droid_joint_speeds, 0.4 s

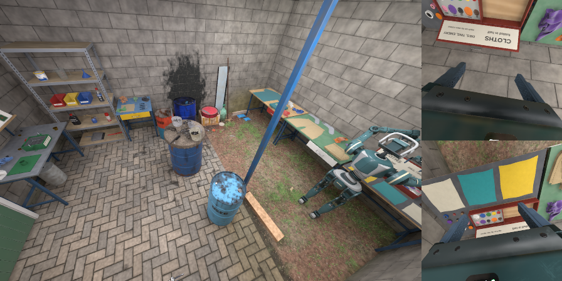R joints 120 49 -81 113 -68 106 -112, 381 -189 459, 18 1 -98, -1 100 1, 110. L joints 125 11 -92 65 89 -79 47, 606 14 563, 66 -10 -74, 15 99 0, 110. Torso joints 466. Base. Camera -2030 -210 1540, 31 66 -69, 93 -36 7

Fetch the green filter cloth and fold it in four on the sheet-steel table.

[0.00, 0.00, 0.00, 0.00, 0.00, 0.00, 0.00, 0.00, 0.00, 0.00, 0.00, 0.00, 0.00, 0.00, 0.00, 0.00, 0.000, -0.014, 0.012, 0.137]
